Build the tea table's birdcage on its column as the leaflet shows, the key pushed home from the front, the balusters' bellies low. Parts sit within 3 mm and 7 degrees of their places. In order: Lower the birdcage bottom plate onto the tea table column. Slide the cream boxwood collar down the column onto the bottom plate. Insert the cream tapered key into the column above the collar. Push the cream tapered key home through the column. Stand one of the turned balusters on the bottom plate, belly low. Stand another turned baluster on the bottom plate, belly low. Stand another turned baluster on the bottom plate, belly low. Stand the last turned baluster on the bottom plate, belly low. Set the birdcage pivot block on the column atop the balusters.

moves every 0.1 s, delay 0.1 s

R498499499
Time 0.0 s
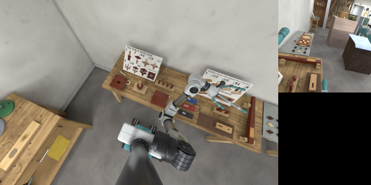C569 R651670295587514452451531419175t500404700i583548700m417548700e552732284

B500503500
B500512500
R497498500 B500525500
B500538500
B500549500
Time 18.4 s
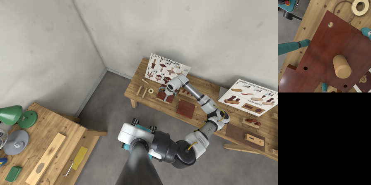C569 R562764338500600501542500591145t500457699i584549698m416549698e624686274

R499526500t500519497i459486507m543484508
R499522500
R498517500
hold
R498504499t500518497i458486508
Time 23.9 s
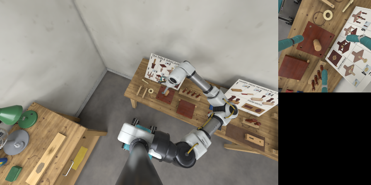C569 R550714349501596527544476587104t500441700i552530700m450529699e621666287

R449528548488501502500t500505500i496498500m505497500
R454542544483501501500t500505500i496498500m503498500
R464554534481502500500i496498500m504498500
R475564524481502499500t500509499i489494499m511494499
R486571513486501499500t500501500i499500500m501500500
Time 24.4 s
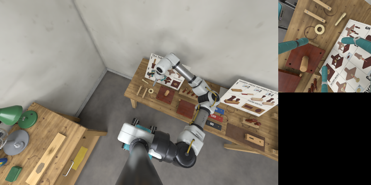C569 R533728365499599510546491588083t500452700i542524700m459524699e601671304

R493574506i501501500
R497576501497500499500m494503501
R499576499e491539492
R499576499500500500500
R499577499
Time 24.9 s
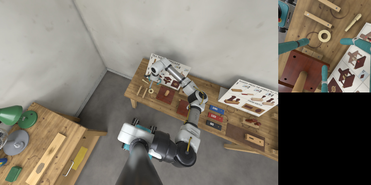C569 R532753367500600500546500589083t500452700i541524699m459524700e595681305

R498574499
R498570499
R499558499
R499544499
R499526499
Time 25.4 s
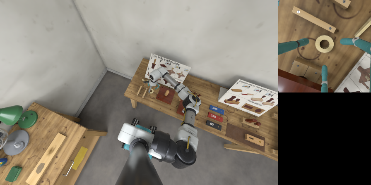C569 R531784367500600499546501589083t500452700i541524699m458524700e590696302

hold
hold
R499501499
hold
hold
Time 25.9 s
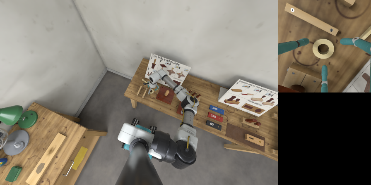C569 R531789367500600500546500589083t500452700i541524699m458524700e589697301

hold
R500499498500497500500t500502500i498499500m502499500
R501499496500494500500t500503500i496498500m504498500
R503498494500488499500t500512498i485491498m515491498
R504498492500483499500t500501500i499499500m501499500
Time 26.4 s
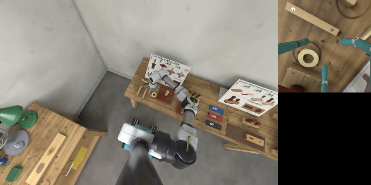C569 R532789366500600500544500590079t500454700i540523699m460523700e590697301

R505498490499479499500t500499500i502501500m499501500
R506499489499478499500t500496501
R507499488499477499500
R507499488499476499500
R507499488499477499500
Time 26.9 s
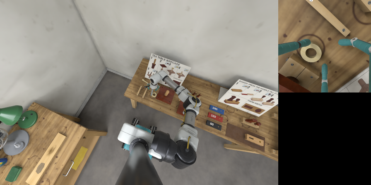C569 R534788363501600499521500598074t500456700i538522699m463522699e593696300

R506498489499478499500
R505499491500483499500
R502499493500487499500
R501499496500492500500
hold
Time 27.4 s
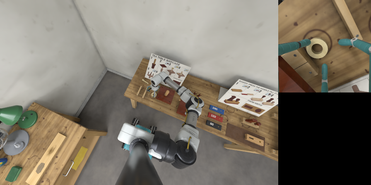C569 R537788359502600499493501600074t500456700i538522699m463522699e597694299

hold
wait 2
Rm499500500
R499501498500500499500
R499503497
R499505495499500499500
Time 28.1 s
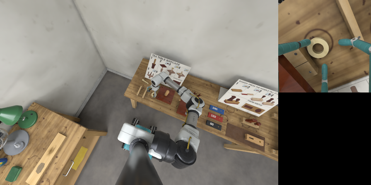C569 R537789359502600499490501600074t500456700i538522699m462522699e597694298

R499506495499500499500
R500506495499500498500
R500506496
R500506497
R499507498e499507497
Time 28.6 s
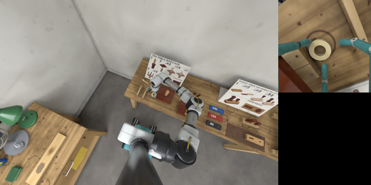C569 R537791357504600498490502599074t500456700i538522699m462522699e596695298

R499507499
R499507499
R499505499
R499503499
hold
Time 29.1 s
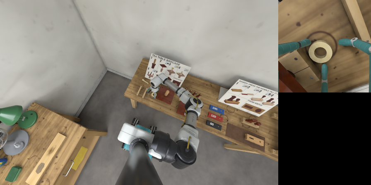C569 R537793357504600498490502599074t500456700i538522699m462522699e595697298

Rt500501500i499500500m501500500
Rt500505500i496498500m504498500
hold
Rt500505500i496497500m504497500
Rt500505500i496497500m504498500
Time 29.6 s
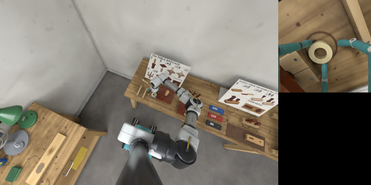C569 R537794357504600498490502599065t500461700i534520699m466520699e595697298

Rt500505500m504498500
Rt500500499i496498501m499500500
Rt500499500i496498501m499499500
Ri496498500
Ri495497500
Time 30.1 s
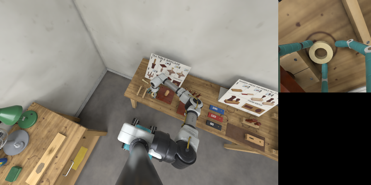C569 R537794357504600498490502599061t500462699i529517700m466520700e595697298

Ri495497500
Ri496497500
Ri495497500
Ri495497500
Ri495498500
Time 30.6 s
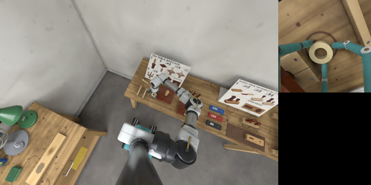C569 R537794357504600498490502599055t500462700i521512700m466520700e595697298

Ri495498500
Ri499500500
Rt500505499i495497498m506497499
Rt500509498i492495497m510494498
hold
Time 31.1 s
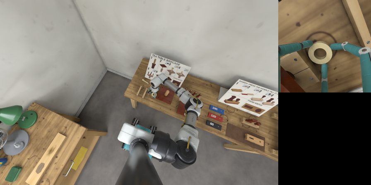C569 R537794357504600498490502599052t500463699i518511699m466519699e595697298

Ri492495498
hold
Rm509494498
Ri493494497
hold
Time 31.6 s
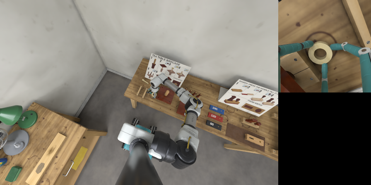C569 R537794357504600498490502599050t500464699i517511699m467519699e595697298

hold
R498492501
R498483503
R497467506
R496452509
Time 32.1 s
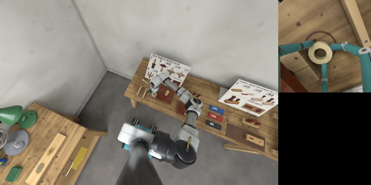C569 R537790357504600498490502599050t500464699i518511699m467519699e596695298

R496446510
R495448509500501500500
R497456507500504500500
R497462506500509500500
R499464505500515500500i493495498m508493499
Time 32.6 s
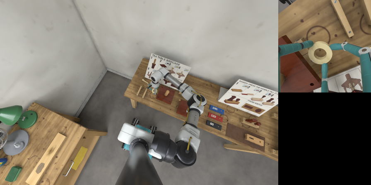C569 R536773361504600498492502600050t500464699i518511699m467519699e597688301

R502463504500520500500
R505461502500523500500
R509460500500525500500
R513460498500526500500
R516462496499526500500e515490493
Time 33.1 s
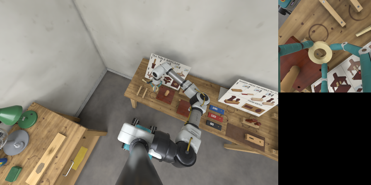C569 R538759362503600498519502598050t500463699i518511699m467519700e599682302

R520464494500526500500
R524467491500526500500
R527470489500525500500
R529472487499525500500
R531476486499525500500
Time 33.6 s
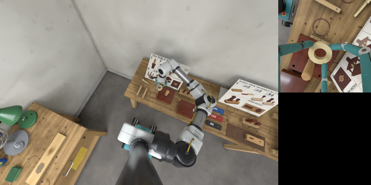C569 R547747359502600497551502586050t500463699i518511699m467519700e606678298

R531477485499526500500
R533481484499526499500
R534484484499526499500
R533492485499525499500
R530502486499524499500
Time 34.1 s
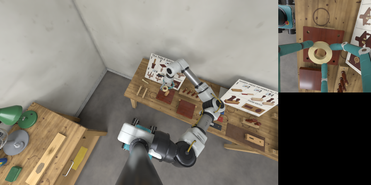C569 R561739353501600495579502561050t500463699i517511699m467519700e617675289

R522509489499520499500
R513513493500516499500
R506511496500510500500
hold
hold
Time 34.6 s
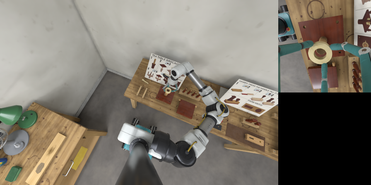C569 R566743350500600495589502545050t500463699i517511699m467519700e620677284

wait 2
R499500499500500499500
R499501499
R498504499
R498507499
R498510499
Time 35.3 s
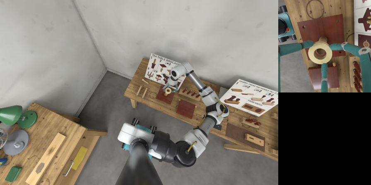C569 R567744350500600495590502544050t500463699i518511699m467519700e620677284

R499512500
R499517500
R499523499
R498528499t500507499i495494498m509493497
R498530499
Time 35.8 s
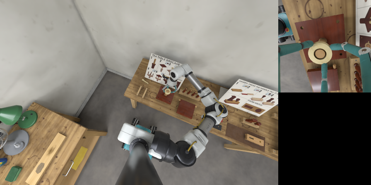C569 R567749350500600495590502544050t500463699i517511699m467519700e620680284

R499530499
R498530499
R498529500
R498528499
R498524500
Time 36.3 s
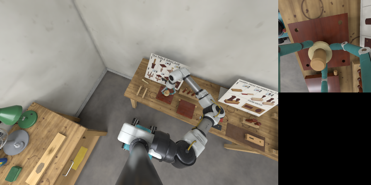C569 R567762350500600495590502544050t500463699i518510699m467519699e618686283

R498518499
hold
R499505499
hold
Ri494496498m508492499
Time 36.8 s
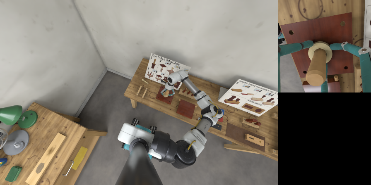C569 R566768350500600495590502544050t500463699i518510699m467519699e618688282

hold
hold
R498498500t500504499i497498499m504496499
Rt500501500i500499500m501500500
Rt500499500i501500500m500501500
Rt500498500i502500500m499501500
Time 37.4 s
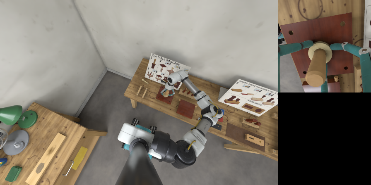C569 R566768350500600495590502544052t500463699i518511699m466519699e618688282

R499498499t500498500i502501500m498501500
Rt500497500i503501500
Rt500492500i511506500m493504500
Ri516509500
Rt500497500i515509500m496502500
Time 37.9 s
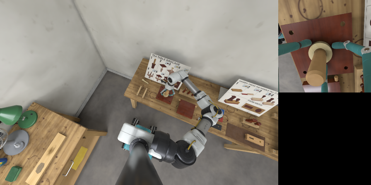C569 R567768350500600495590502544066t500456699i526515699m461522699e618688282

Rt500501500m501500500
Rm503498500
hold
Ri501501500
hold
hold
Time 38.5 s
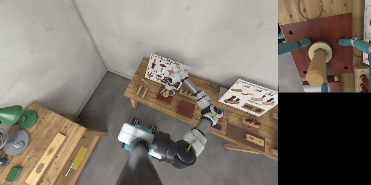C569 R567768350500600495590502544076t500455699i538522699m462522699e618687282

R499488500
R499476500t500503500i498499500m502499500
R498456500t500508500i493496500m507496500
R498443499t500512500i490494500m510494500
R498438499t500512500i490494500m510494500
R498441499500501500500t500511500i490494500m510494500
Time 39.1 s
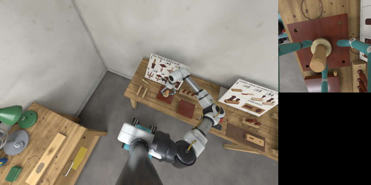C569 R567758350500600495590502544061t500463699i532519699m468519699e619683283

R498453499501504499500t500511500i490494500m510494500
R498464499503509499500t500503499i496497499m505498499
R496471500505515499500t500512497i485491496m515492496
R493471503508519499500t500502500i498499500m502499500
R488473507509522499500t500506499i492495498m508495498
